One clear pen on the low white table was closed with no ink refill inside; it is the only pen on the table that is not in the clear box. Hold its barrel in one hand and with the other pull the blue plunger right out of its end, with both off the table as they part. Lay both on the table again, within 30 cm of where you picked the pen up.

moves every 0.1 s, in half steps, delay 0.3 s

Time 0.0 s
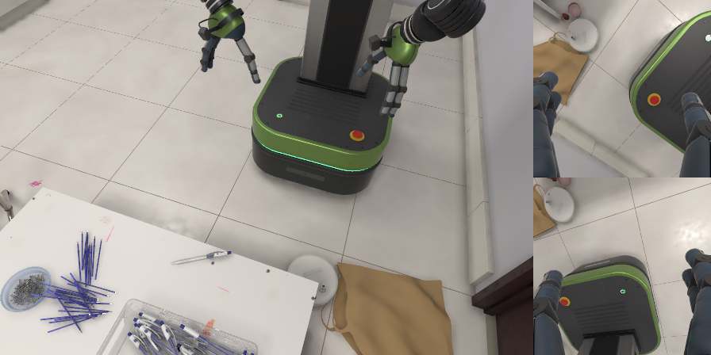C551 R483626439504599484413511548126t500425646i512574647m488574647e516535514 L569623419476597492475502597126t500575645i512426647m488426647e615535481

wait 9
R499498499t500501500i500499500m500499500 L499498499t500499500i500501500m500501500
R496494487500504503500t500503501i500498501m500498501 L493494490497498497500t500496501i500503501m500503501
R489490472500508503500t500510504i500492503m500492503 L483490477494494494500t500488504i500509503m500509503
R483480449500514506500t500504500i500496500m500496500 L468482459490490493500t500496500i500505500m500505500
R476474431500518506500i500498499m500498499 L455476443487486490500t500494499i500507499m500507499
R474468419499522507500i500500498m500500498 L447470435484484490500t500499500i500499500m500499500
R472466415497522506500t500505499i500495499m500495499 L445468433484482490500t500488502i500508502m500508502
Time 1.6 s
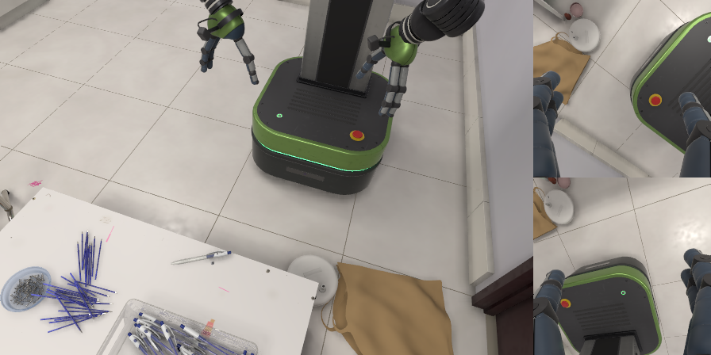C551 R482625436503599484414510551121t500431648i512569648m488569648e515535513 L568622417479597489474505596120t500568648i512431648m488431648e615536479

R476464416496524504500t500504501i500498501m500498501 L442466436484482493500t500496499i500505499m500505499
R478462415494524506500t500514502i500490502m500490502 L444464437483482494500t500494498i500507498m500507498
R481462415493522504500t500504499i500495499m500495499 L441462440484482496500t500495498i500506498m500506498
R482462416492522503500t500507499i500492499m500492499 L439462442483482497500t500491499i500510499m500510499
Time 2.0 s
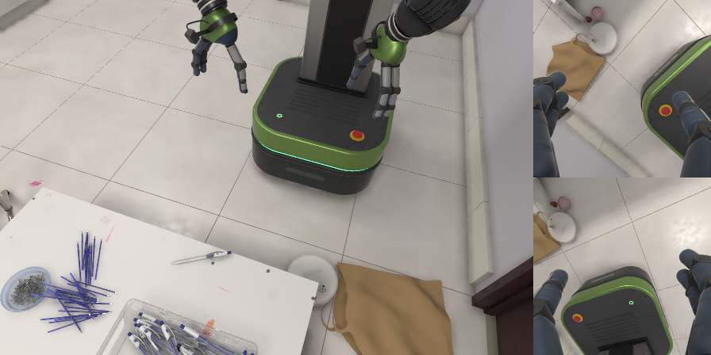C551 R477619420496599484422507562113t500435646i512565647m488565647e509536508 L558617404487597478464516592103t500559648i512439649m488439649e613537472

R482460416492522500500t500505498i500493498m500493498 L439462445484482499500t500498500i500502500m500502500
R485460416492522500500t500505500i500497500m500497500 L439460445486482500500t500490500i500509500m500509500
R488458416490522499500t500500499i500499500m500499500 L437458447487482501500t500498500i500504500m500504500
R491458417489520500500t500504500i500495500m500495500 L437458450486482503500t500490500i500511500m500511500
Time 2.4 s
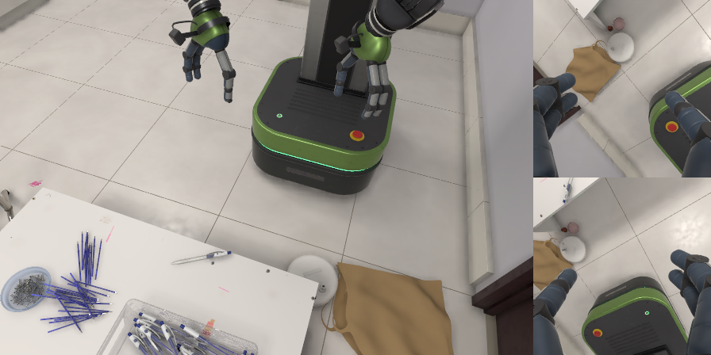C551 R473613405492598481431508572095t500444646i512556647m488556647e505537502 L547610394493594468455526585089t500553646i512447647m488447647e609537465

R491456417487520499500i500491500m500491500 L435458452487480504500t500498500i500502500m500502500
R492454418489520497500t500508500i500489500m500489500 L435456452489480506500t500488499i500509500m500509500
R493454417487520496500t500504500i500498500m500498500 L434454453487482507500t500495500i500506500m500506500
R495454418486518494500t500514499i500491500m500491500 L434454456489482508500t500489500i500512500m500512500
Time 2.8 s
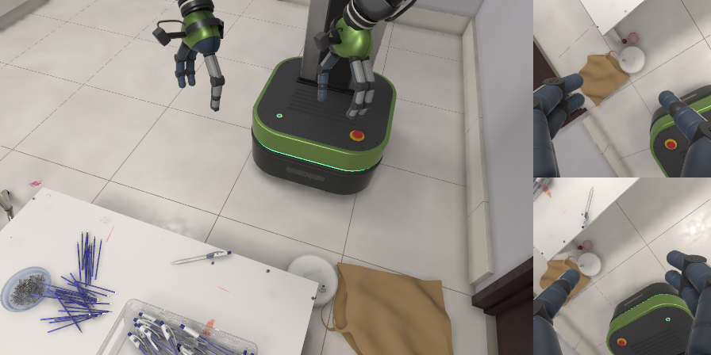C551 R471606390490597477441513580085t500448646i512550647m488550647e501537494 L537603384496592460445532577074t500546646i512455647m488455647e603537459

R496454419484518493500t500505500i500495500m500495500 L432454460489482508500t500495500i500512500m500512500
R499452419484518493500t500507500i500492500m500492500 L431452461490482510500t500492500i500512500m500512500
R502450419484518493500t500505500i500495500m500495500 L431452464491482511500t500496499i500502499m500502499
R502450419483516491500i500495500m500495500 L431452464493484513500t500487497i500507498m500507498
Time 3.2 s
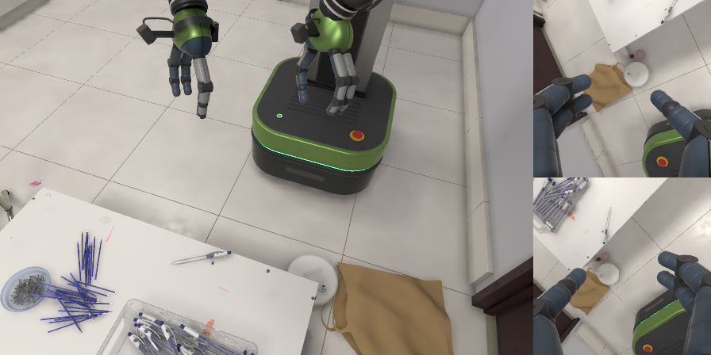C551 R470600378490595472450520584068t500457645i512543647m488543647e499536486 L526597377497589454437534570057t500537646i512464647m488464647e597535453

R503448421483516489500t500505500i500495500m500495500 L431450467491484514500t500497500i500504500m500504500
R505448422483514489500t500505500i500495500m500495500 L431450467493484516500t500491501i500508501m500508501
R505450428484514490500t500505500i500495500m500495500 L435452471494484514500t500495501i500504501m500504501
R507456436484512490500t500505500i500495500m500495500 L441456477496486513500t500490497i500506498m500506498
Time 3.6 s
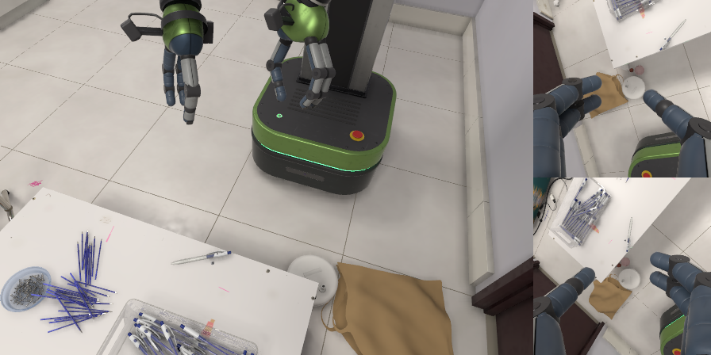C551 R470591363491593464460530587056t500463645i512536647m488536647e496534478 L514588370497586450428533561038t500527644i512472646m488472646e590533447

R506464449487510493500t500505500i500495500m500495500 L453464484497490511500t500497500i500503500m500503500
R504472465490506493500t500506499i500495499m500495499 L466474489497494508500t500497501i500504501m500504501
R504484482t500516496i500487497m500487497 L483484494497496506500i500503501m500503501
Rt500505499i500496499m500496499 L493492499t500497500i500505500m500505500
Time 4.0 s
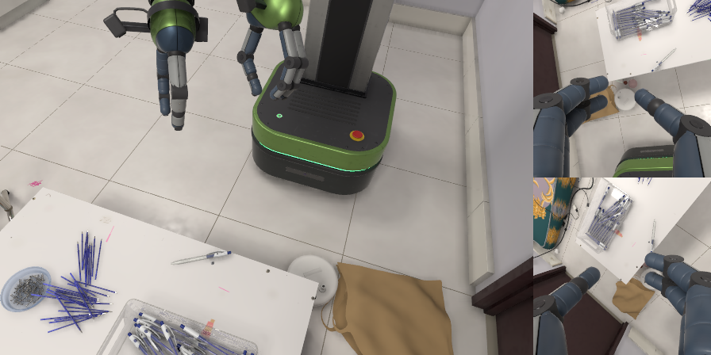C551 R471582349494589456470541586043t500470646i512530647m488530647e495532472 L502580365495584446419528552023t500519644i512479646m488479646e584531443

R501496499t500496501i500502501m500502501 Lt500489496i500509497m500509497
Lt500499500i500502500m500502500
Lt500492497i500506498m500506498
Lt500504502i500498501m500498501
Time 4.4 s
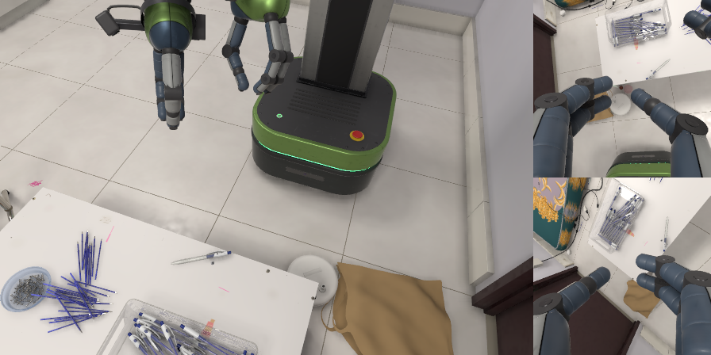C551 R471581347496589454472543586030t500477644i512524646m488524646e495531470 L499578364494584445418527550013t500515645i512485646m488485646e582530442

hold
hold
R503496503
hold
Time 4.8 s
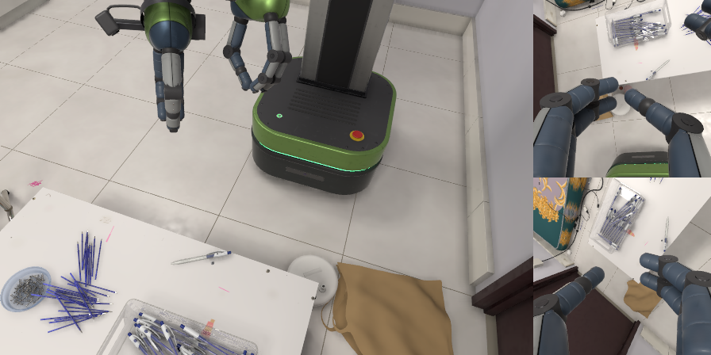C551 R471581347496589454472543586038t500472645i512527647m488527647e495531470 L499578364494583445418527550011t500514645i512486646m488486646e582530442

hold
hold
hold
R501502501 L501500501
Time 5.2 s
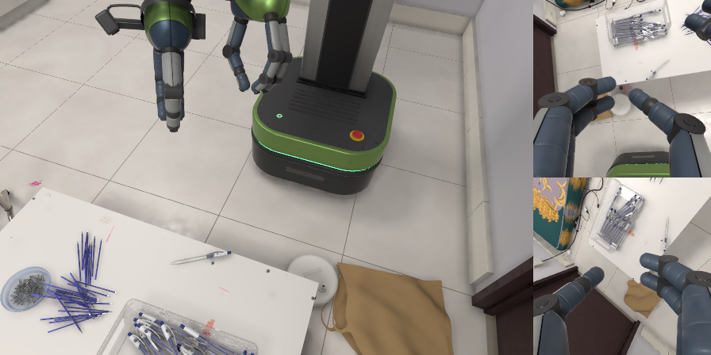C551 R471580347496589454472543586038t500472645i512527647m488527647e495532470 L499578364494583445418527550014t500516646i512485646m488485646e583530442

R501508501e500508497 L501506501e500508497
R501516501e500518497 L501516501e500518497
R501524501e500528497 L501524501e500528497
R500530500e500534497 L503532500e500534497
R500538500e500540497 L503538500e499540499
R501546501e500546497 L501548501e499546499
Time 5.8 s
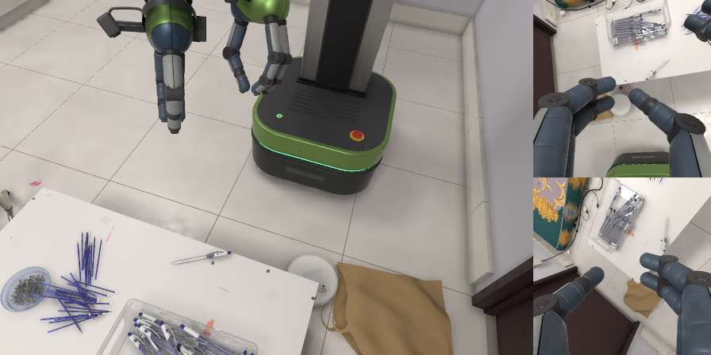C551 R471582347496589454472543586038t500472645i512527647m488527647e495534470 L499580364494583445418527550014t500516646i512485646m488485646e583533442

R501554501e500550497 L501554501e499550499
R501562501e500552497 L501562501e499552499
R501560501e500552497 L501558501e499552499
R501556501e500552497 L501556501e499552499
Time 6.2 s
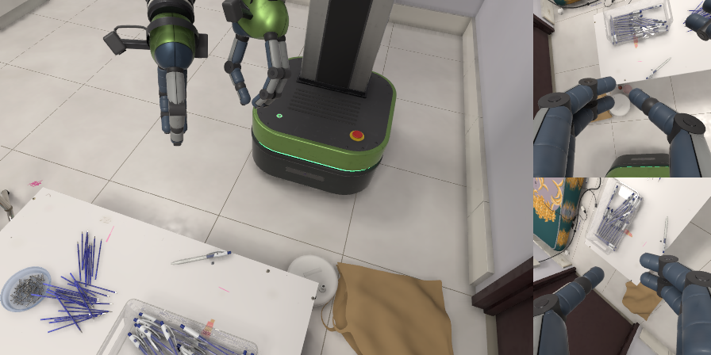C551 R471590347496589454472543586038t500472645i512527647m488527647e495542470 L500587364494584445418527550014t500516646i512485646m488485646e583540442

R501550501e500552497 L501550501e499552499
R501552501e500552497 L501552501e499552499
R501552501e500552497 L501552501e499552499
R501550501e500552497 L501550501e499552499
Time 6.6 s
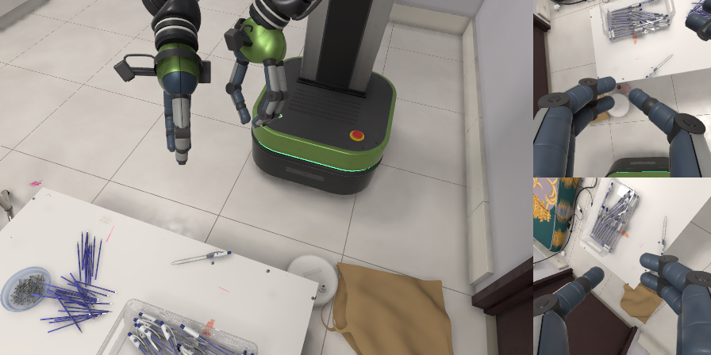C551 R471601347496588454472543586038t500472645i512527647m488527647e495551470 L500599364494583445418527550014t500516646i512485646m488485646e583550442

R501550501e500552497 L501550501e499552499
R501550501e500552497 L501550501e499552499
R501550501e500552497 L501550501e499552499
R501552501e500552497 L501552501e499552499
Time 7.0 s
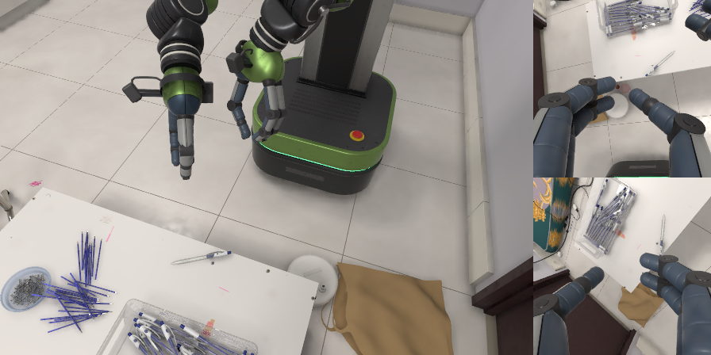C551 R471609347496589454472543586038t500472645i512527647m488527647e495560470 L500607364494583445418527550014t500516646i512485646m488485646e583559442

R501550501e500552497 L501550501e499552499
R501550501e500552497 L501550501e499552499
R500550500e500552497 L500552500e499552499
R500550500e500552497 L500552500e497552497
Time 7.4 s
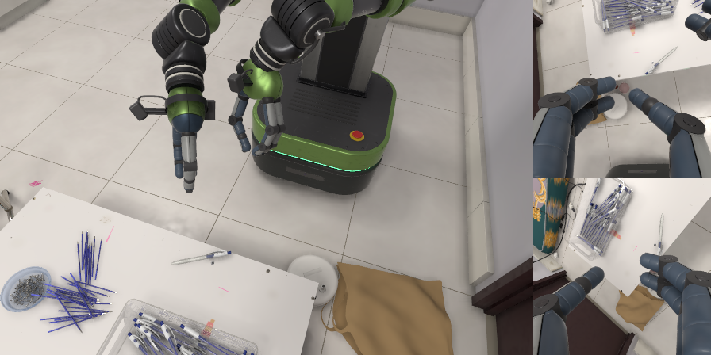C551 R471620347496589454472543586038t500472645i512527647m488527647e495569470 L500617364494583445418527550014t500516646i512485646m488485646e583568442

R500550500e500552497 L500550500e499552499
R501552501e500552500 L501552501e499552499
R501550501e500552500 L501550501e499552499
R501550501e500552500 L501550501e499552499
